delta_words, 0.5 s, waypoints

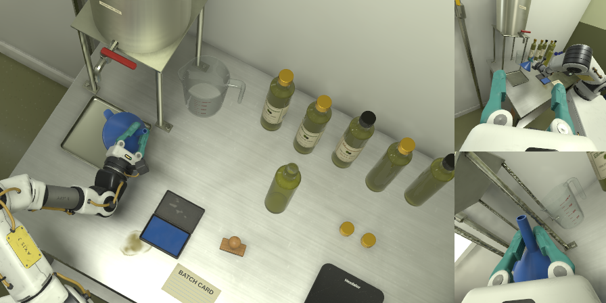R -89 1656 641, 43 3 90, 78 49 -38, 10. L -623 1407 480, 92 14 37, 37 -1 -93, 72. Camera 2748, 7 94 34, 100 -7 0

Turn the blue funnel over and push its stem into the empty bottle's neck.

R right 82 up 53 near 38 tipaway 18 cw 4 tipleft 31 close 10 L right 0 tipaway 0
